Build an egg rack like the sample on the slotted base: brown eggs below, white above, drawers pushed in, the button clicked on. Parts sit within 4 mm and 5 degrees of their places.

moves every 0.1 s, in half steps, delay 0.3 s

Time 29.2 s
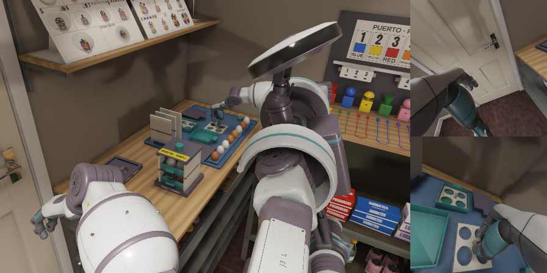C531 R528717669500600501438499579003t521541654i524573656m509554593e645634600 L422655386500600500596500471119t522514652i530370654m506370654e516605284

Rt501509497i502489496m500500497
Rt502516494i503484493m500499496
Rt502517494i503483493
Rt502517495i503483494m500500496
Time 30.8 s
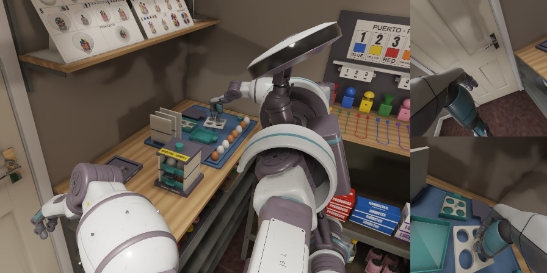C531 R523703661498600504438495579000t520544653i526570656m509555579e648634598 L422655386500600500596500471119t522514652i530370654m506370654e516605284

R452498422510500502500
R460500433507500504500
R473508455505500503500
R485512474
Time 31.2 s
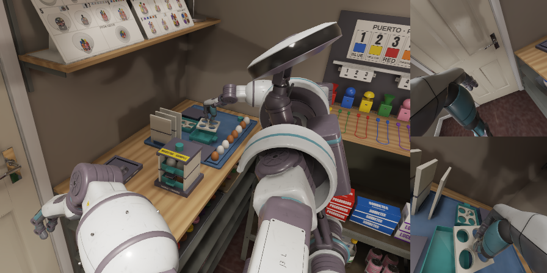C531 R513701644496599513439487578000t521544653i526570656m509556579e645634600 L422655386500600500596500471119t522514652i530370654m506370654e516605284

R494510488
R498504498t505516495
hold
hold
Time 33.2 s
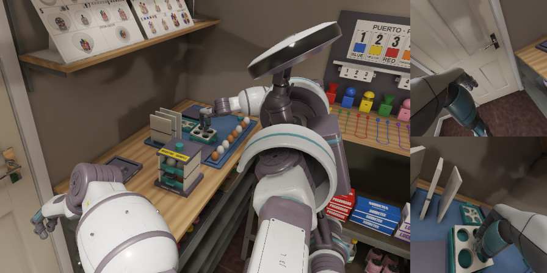C531 R509709636494598519454481586000t522544653i526570656m509556579e638633604 L422655386500600500596500471119t522514652i530370654m506370654e516605284

R496522509485500495500e483482513
R496522509487500495500e483488511
R498520508489500495500e484492509
R499516506492500498500e488488508
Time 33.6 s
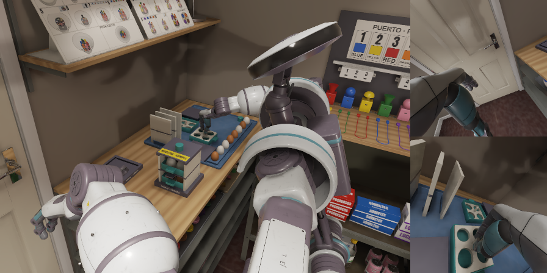C531 R509712636498599511453489588000t522544653i526570656m509556579e635631606 L422655386500600500596500471119t522514652i530370654m506370654e516605284

R500512502496500499500t506516494e491496504
R500510500e495496503
R500506500e498498502
hold
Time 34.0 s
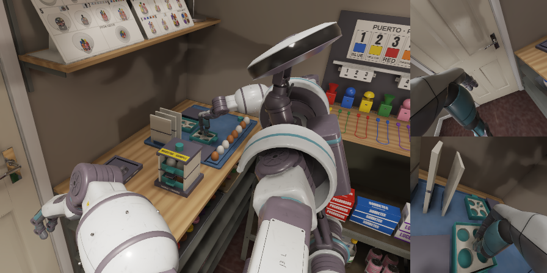C531 R508716637500600505453496588000t522544653i526570656m509556579e632629608 L422655386500600500596500471119t522514652i530370654m506370654e516605284

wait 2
Rt504512496i501487495
Rt501504499i500496499
Rt500499500i500501500
hold
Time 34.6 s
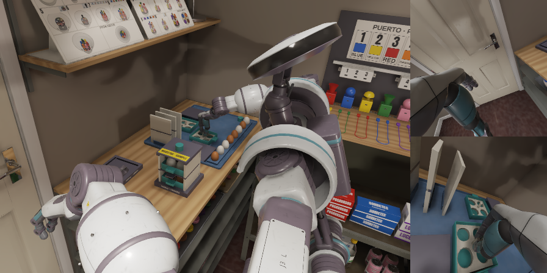C531 R508716637500600505453495588000t522543653i525571656m509556579e632629608 L422655386500600500596500471119t522514652i530370654m506370654e516605284

Ri500501500
Rt501499500
Rt501497500i500503500
Rt500492500i499508499m500499504
Rt499491500i498511499m500500507
Rt499494500i498507499m500500507
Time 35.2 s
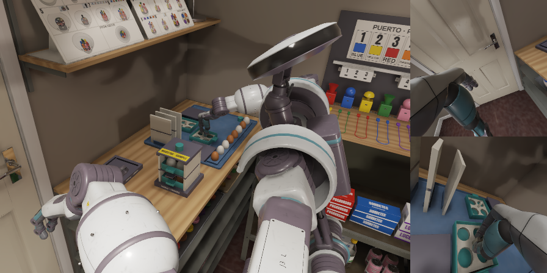C531 R508717637500600505453496588003t523541653i525573656m509556579e632629608 L422655386500600500596500471119t522514652i530370654m506370654e516605284

Rt499499500m500500508
Ri499500500m500499506
R500496500m500499505
R500476500m500500503
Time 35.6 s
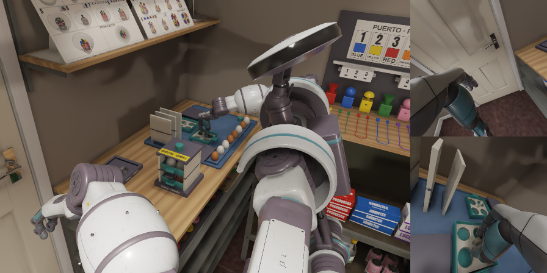C531 R508717637500600505453496588015t522533653i524582655m509555587e632629608 L422655386500600500596500471119t522514652i530370654m506370654e516605284

R502456500500498500500t500498500i500502500
R517450496500490500500t500494500i499506500
R537458490498480500500t500491500i499509500
R554476488498472500500t500490500i498510500
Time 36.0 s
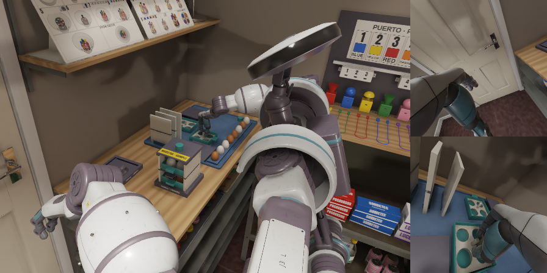C531 R508712638500600505452495588014t521534653i523582655m509554592e634630607 L422655386500600500596500471119t522514652i530370654m506370654e516605284

R560490487498466500500i499507500
R565500486498464498500e576510445
R563500485496464499500
R563500485496464499500
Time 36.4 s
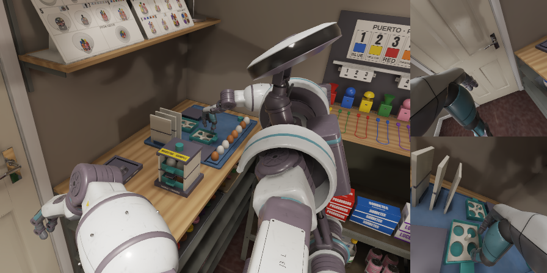C531 R520706635500600504434497575031t521523653i521594655m509555593e649638596 L422655386500600500596500471119t522514652i530370654m506370654e516605284

R564502488498464500500
R565502486498464500500
R562502487496466499500e549488456
R556500488496470499500e538506457
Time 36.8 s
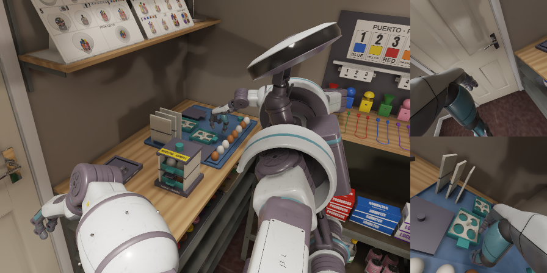C531 R531706632500600503419498558032t521522653i521594655m509555593e663636586 L422655386500600500596500471119t522514652i530370654m506370654e516605284

R547502490496474499500e528508465
R535502491496480499500e520504476
R521500497498486500500e512506484
R511502498e504512491
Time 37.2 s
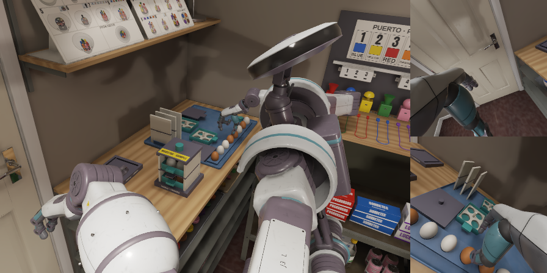C531 R543707629500600502408499539032t521522653i521594655m509555593e672636577 L422655386500600500596500471119t522514652i530370654m506370654e516605284

hold
hold
hold
R502516500
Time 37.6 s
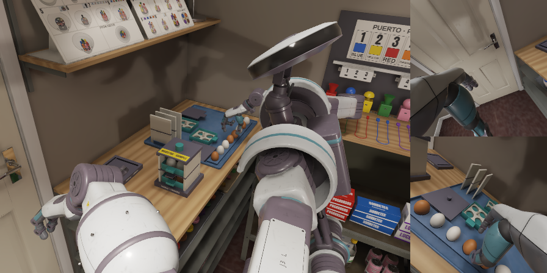C531 R546707629500600501405499533032t521522653i521594655m509555593e674638574 L422655386500600500596500471119t522514652i530370654m506370654e516605284

R502532498498498500500
R502540498
R500538500
R500532500
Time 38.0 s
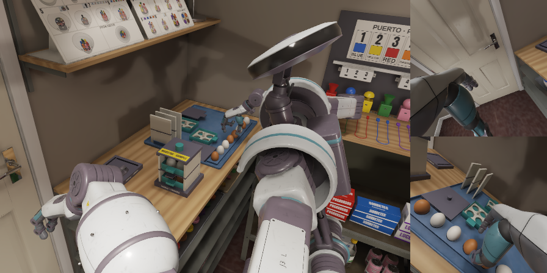C531 R546710628500600501405500532032t521522653i521594655m509555593e673638574 L422655386500600500596500471119t522514652i530370654m506370654e516605284

R500526500
R500514500
hold
R500500500
